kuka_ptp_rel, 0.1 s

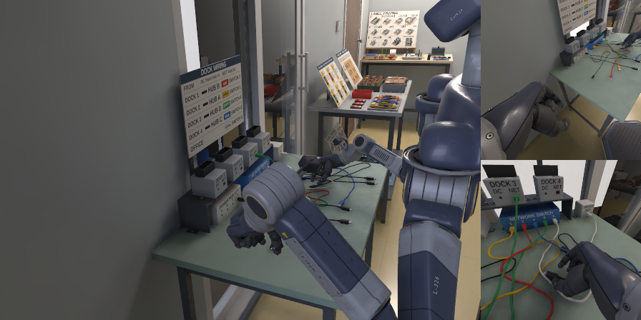R joints 86 30 -47 78 54 -61 6, 480 -498 29, 36 45 -82, 78 -63 0, 12, tips 15 27 124, 15 66 126, 7 43 74, -10 40 66, -21 39 59. L joints 84 63 -48 109 99 -101 3, 363 301 274, -16 -34 -93, -91 42 0, 14, tips 15 -26 124, 16 -68 126, 6 -43 74, -10 -41 66, -21 -39 59. Torso joints 551. Base. Camera 119 891 714, 41 -83 -38, -90 -42 -6

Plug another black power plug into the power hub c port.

R: PTP_REL {A1 -0.51, A2 -0.35, A3 -0.11, A4 -0.70, A5 0.01, A6 0.85, A7 -0.51}
R: GRIP(5.2)
R: SET_thumb({thumb_x 0.0, thumb_y 1.2, thumb_z -0.4})
R: SET_index({index_x 0.0, index_y -1.1, index_z -0.4})
